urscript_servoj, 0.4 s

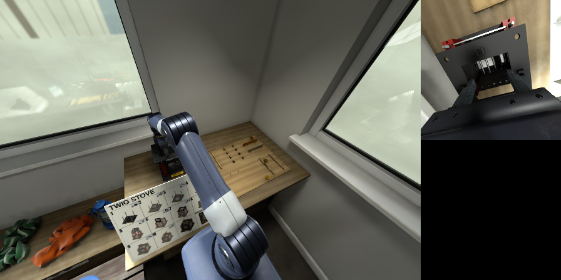R joints -11 62 47 0 71 -79, 666 116 172, 0 0 -100, -100 1 0, 72. Torso joints 583. Base. Camera 17 119 813, 65 -31 -69, -43 -90 0
servoj([-0.1873, 1.0853, 0.8154, 0.0014, 1.2430, -1.3717])
rq_move(88)
set_torso([0.583])
set_base([0.000, 0.000, 0.0000])

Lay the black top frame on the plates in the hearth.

servoj([-0.1553, 1.0786, 0.8456, -0.0047, 1.2131, -1.4026])
rq_move(61)
set_base([0.000, 0.000, 0.0003])
